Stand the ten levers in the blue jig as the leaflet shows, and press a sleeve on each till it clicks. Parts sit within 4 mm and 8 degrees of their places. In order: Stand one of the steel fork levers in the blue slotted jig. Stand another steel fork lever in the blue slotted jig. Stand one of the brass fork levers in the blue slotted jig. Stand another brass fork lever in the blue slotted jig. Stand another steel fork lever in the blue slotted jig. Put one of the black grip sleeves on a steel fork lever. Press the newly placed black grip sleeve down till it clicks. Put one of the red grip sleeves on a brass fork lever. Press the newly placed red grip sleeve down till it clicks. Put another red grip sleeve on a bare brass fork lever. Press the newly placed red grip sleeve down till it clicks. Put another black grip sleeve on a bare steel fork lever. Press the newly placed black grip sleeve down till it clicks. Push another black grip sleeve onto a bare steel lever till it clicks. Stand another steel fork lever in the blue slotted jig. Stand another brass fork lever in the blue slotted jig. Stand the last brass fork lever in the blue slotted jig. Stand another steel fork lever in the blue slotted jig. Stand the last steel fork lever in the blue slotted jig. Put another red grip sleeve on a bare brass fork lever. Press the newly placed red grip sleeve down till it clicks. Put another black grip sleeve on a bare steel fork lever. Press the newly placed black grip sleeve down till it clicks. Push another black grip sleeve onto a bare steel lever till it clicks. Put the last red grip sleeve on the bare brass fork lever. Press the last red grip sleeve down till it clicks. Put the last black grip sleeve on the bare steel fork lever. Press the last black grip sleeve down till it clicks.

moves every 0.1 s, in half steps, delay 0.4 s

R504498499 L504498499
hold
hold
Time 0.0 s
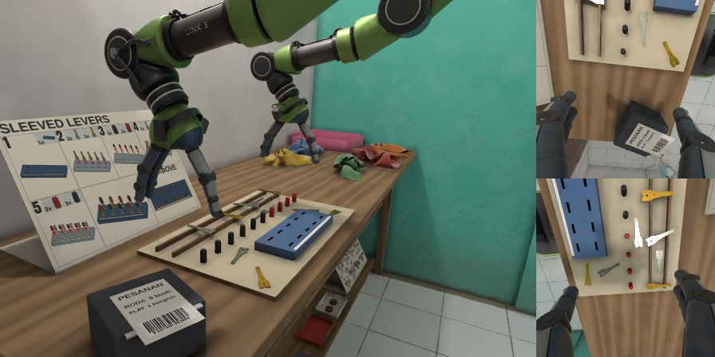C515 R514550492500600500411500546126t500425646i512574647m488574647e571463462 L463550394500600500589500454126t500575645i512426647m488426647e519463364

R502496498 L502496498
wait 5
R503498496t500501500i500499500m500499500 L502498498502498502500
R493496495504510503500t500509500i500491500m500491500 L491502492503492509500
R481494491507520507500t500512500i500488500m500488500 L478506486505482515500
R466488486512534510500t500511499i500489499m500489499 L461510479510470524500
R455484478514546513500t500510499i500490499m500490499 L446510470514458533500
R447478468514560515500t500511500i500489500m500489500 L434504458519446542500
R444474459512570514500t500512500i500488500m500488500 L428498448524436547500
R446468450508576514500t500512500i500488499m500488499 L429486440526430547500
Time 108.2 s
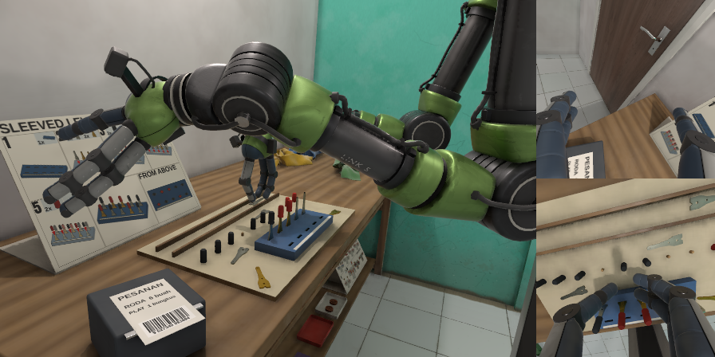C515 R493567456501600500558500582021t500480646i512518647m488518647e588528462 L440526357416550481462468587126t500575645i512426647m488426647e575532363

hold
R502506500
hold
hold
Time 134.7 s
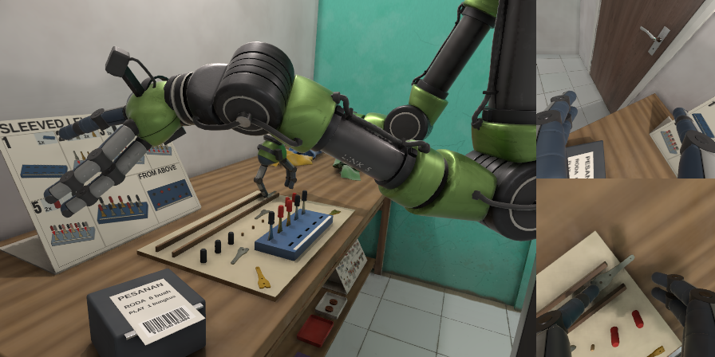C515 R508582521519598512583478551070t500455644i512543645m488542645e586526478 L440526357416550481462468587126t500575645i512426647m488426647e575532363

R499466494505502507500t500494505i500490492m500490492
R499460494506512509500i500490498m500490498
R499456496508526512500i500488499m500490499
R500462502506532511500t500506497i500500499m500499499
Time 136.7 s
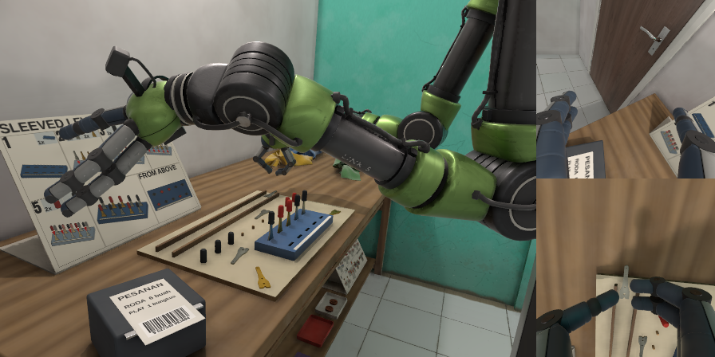C515 R506574529500600502595500469012t500484627i512513629m488513629e594529474 L440526357416550481462468587126t500575645i512426647m488426647e575532363

hold
hold
hold
R504516501
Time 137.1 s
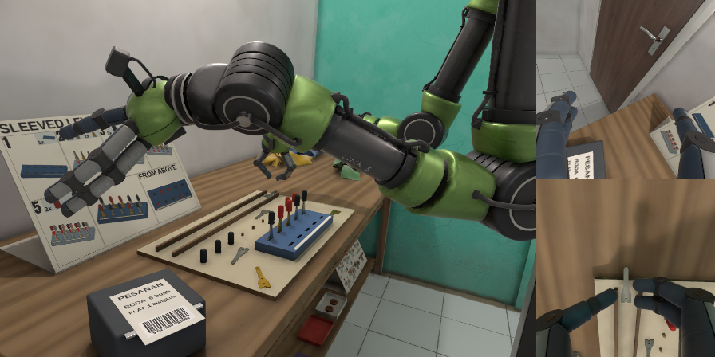C515 R506577529500600500593500464018t500482629i512517631m488517630e594529474 L440526357416550481462468587126t500575645i512426647m488426647e575532363

R504534501
R506548501
R506548501
R504540501
R504530501
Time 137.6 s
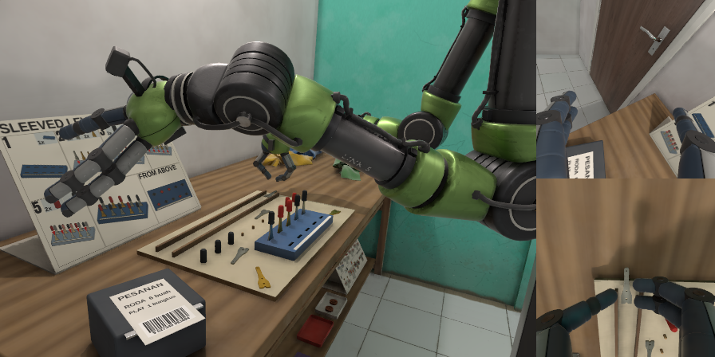C515 R506579529500600500593500463018t500481629i512517631m488517630e594529475 L440526357416550481462468587126t500575645i512426647m488426647e575532363

R502520500
R502514500
hold
hold
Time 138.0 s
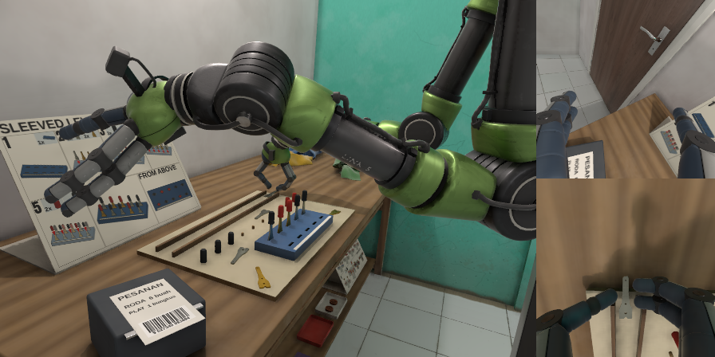C515 R506586529500600500593500464018t500481630i512517631m488517630e594529474 L440526357416550481462468587126t500575645i512426647m488426647e575532363

hold
Rt500504500i500496500m500496500
Rt500505500i500495500m500495500
Rt500505500i500495500
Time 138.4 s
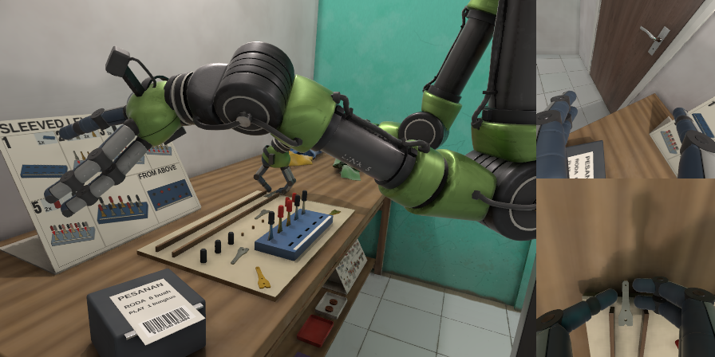C515 R506589529500600500593500463018t500481630i512517631m488517630e594529474 L440526357416550481462468587126t500575645i512426647m488426647e575532363

Rt500505500i500495500m500495500
Rt500505500i500495500m500495500
Rt500505500i500495500
Rt500505500i500495500m500495500
Rt500499500i500499500m500495501
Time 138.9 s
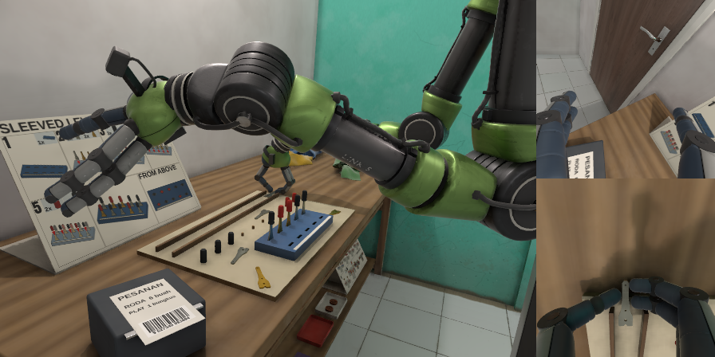C515 R506589529500600500593500463009t500486630i512512631m488513630e594529474 L440526357416550481462468587126t500575645i512426647m488426647e575532363

Rt500501499i500498498m500499499
Rt500503497i500497497m500498498
R500500500i500497498
R500494500t500504498i500496498m500497498
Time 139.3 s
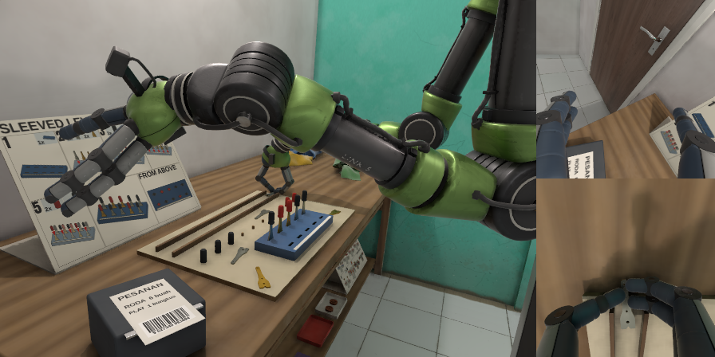C515 R506589529500600500593500463000t500491630i512508632m488509631e594529474 L440526357416550481462468587126t500575645i512426647m488426647e575532363

R500486498t500505498
R502476498
R502470498t500505497
R502466500
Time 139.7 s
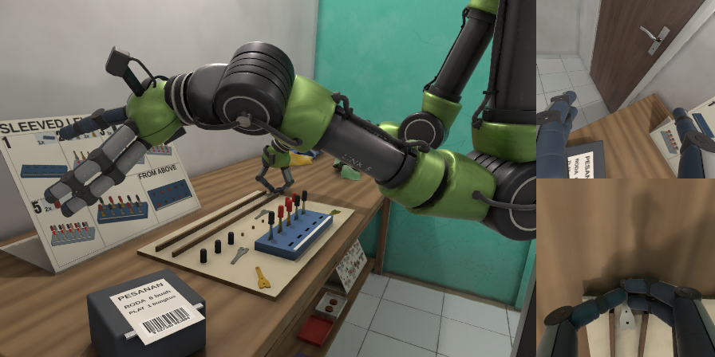C515 R506589529500600500593500463000t500492629i512508631m488508630e594529474 L440526357416550481462468587126t500575645i512426647m488426647e575532363

R502462500
R502462500
R502468500
R502478498
